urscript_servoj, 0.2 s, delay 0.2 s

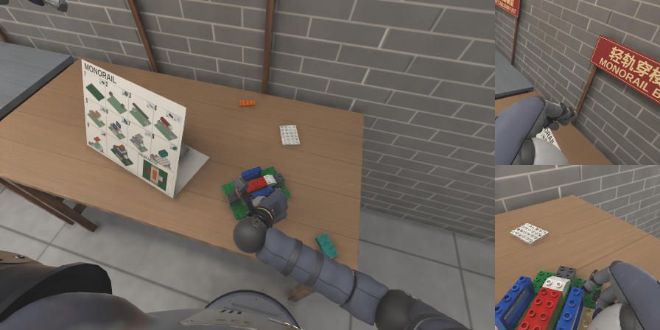R joints 21 8 -74 100 -28 -94 138, 445 41 51, 50 38 -78, 59 -80 -1, 38, tips 16 10 125, 16 83 125, 6 45 63, -11 43 56, -22 42 51. L joints 13 79 40 139 67 -94 111, 420 368 560, 73 -39 -56, -52 -85 -8, 96, tips 15 12 123, 21 -106 124, 4 -106 125, -13 -107 122, -28 -104 102. Torso joints 780. Base. Head 13 55. Camera 120 16 680, 55 12 -82, 22 -98 0
servoj([0.3664, 0.1457, -1.2915, 1.7411, -0.4969, -1.6429, 2.4003]) # right
rq_move(153) # right
set_thumb([0.016, 0.010, 0.125]) # right
set_index([0.016, 0.083, 0.125]) # right
set_middle([0.006, 0.045, 0.063]) # right
set_ring([-0.011, 0.043, 0.056]) # right
set_little([-0.022, 0.042, 0.051]) # right
servoj([0.2304, 1.3730, 0.7042, 2.4333, 1.1667, -1.6461, 1.9307]) # left
rq_move(0) # left
set_thumb([0.015, 0.012, 0.123]) # left
set_index([0.021, -0.106, 0.124]) # left
set_middle([0.004, -0.106, 0.125]) # left
set_ring([-0.013, -0.107, 0.122]) # left
set_little([-0.028, -0.104, 0.102]) # left
set_torso([0.780])
set_base([0.000, 0.000, 0.0000])
set_head([0.2205, 0.9664])

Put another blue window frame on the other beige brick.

servoj([0.3631, 0.1461, -1.2924, 1.7363, -0.4991, -1.6374, 2.4045]) # right
rq_move(194) # right
set_thumb([0.019, 0.052, 0.114]) # right
set_index([0.020, 0.041, 0.113]) # right
set_middle([0.006, 0.044, 0.063]) # right
set_ring([-0.010, 0.043, 0.056]) # right
set_little([-0.021, 0.041, 0.051]) # right
servoj([0.2302, 1.3738, 0.7032, 2.4328, 1.1665, -1.6450, 1.9312]) # left
set_base([0.000, 0.000, -0.0002])
